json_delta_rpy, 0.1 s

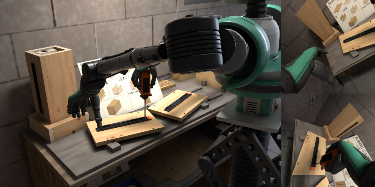R 407 66 1042, 7 1 -100, 78 62 6, 36, tips 5 19 123, 22 68 125, 6 72 126, -12 76 122, -28 83 110. L 395 398 1040, -1 -1 -100, -97 26 1, 96, tips 15 12 123, 21 -106 124, 4 -106 125, -13 -107 122, -28 -104 102. Base. Camera -207 944 1454, 54 -75 -38, -82 -58 -3

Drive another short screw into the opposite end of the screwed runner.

{"right": {"rotation": {"roll": 0.0, "pitch": 0.0, "yaw": -0.2}, "grip": 0.22}}
